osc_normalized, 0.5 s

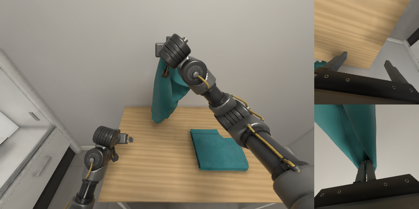R 707 -48 595, 97 1 -26, 0 100 0, 4. L 508 200 174, 47 0 -88, 0 100 0, 110. Base. Head 0 42. Camera 134 0 778, 74 0 -67, 0 -100 0

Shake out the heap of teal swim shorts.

[0.000, 0.000, 0.000, 0.000, 0.000, 0.000, 1.00, 0.000, 0.000, 0.000, 0.000, 0.000, 0.000, -1.00, 0.000, 0.000, 0.000, 0.000, 0.000]
